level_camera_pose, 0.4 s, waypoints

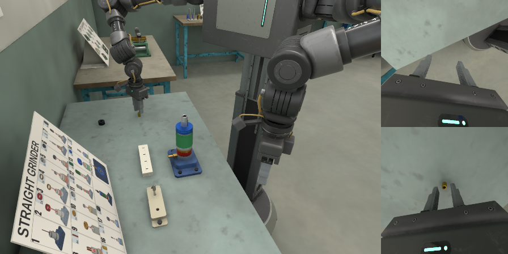R -239 569 997, 0 100 0, -73 0 69, 29. L 198 427 445, 0 100 0, 39 0 92, 62. Base. Camera 607, 1 55 83, 100 -2 0
R440642499500600500427500569029 L550607361500600500539500592062 B500500500

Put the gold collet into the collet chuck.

R440645499500600499427500569000
